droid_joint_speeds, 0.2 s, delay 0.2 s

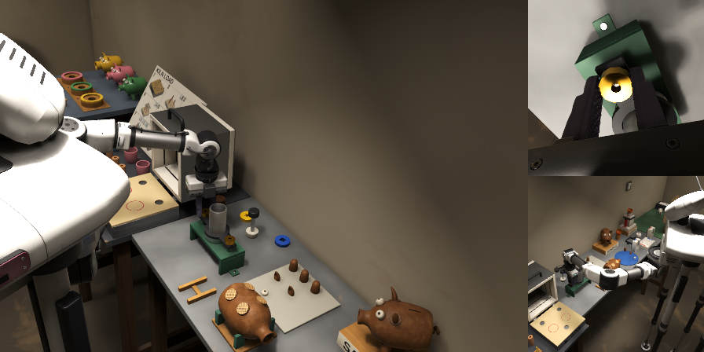R joints -55 102 99 99 -101 -80 -94, 759 64 106, 0 0 -100, 80 -60 0, 27. Torso joints 638. Base. Camera -212 -686 1012, 73 42 -53, 54 -83 8

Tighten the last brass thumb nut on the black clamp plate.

[-0.01, -0.06, -0.08, -0.04, 0.00, -0.10, 2.03, 1.00, -0.013, 0.000, 0.000, 0.00]
